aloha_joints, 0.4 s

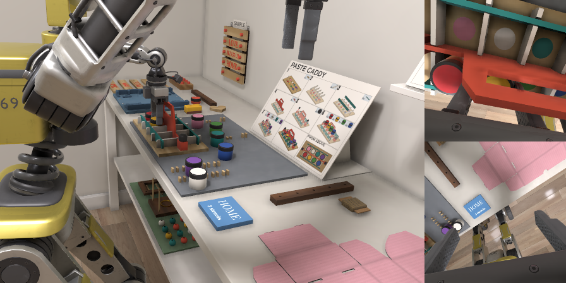R joints 147 33 -121 83 -46 102 -128, 420 -200 408, 0 0 -100, -19 -98 0, 110. L joints 99 110 -109 123 -99 82 25, 249 457 64, 0 0 -100, 19 -98 0, 50. Torso joints 380. Base. Camera 131 -798 487, 23 90 -37, 97 -23 6
[1.720, 1.918, -1.910, 2.149, -1.722, 1.433, 0.445, 0.46, 2.565, 0.584, -2.112, 1.445, -0.801, 1.774, -2.238, 1.00, 0.380, 0.000, 0.000, 0.000]

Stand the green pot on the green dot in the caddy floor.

[1.810, 1.934, -1.767, 2.172, -1.624, 1.640, 0.439, 0.46, 2.564, 0.584, -2.112, 1.444, -0.801, 1.774, -2.238, 1.00, 0.380, 0.000, 0.000, 0.000]
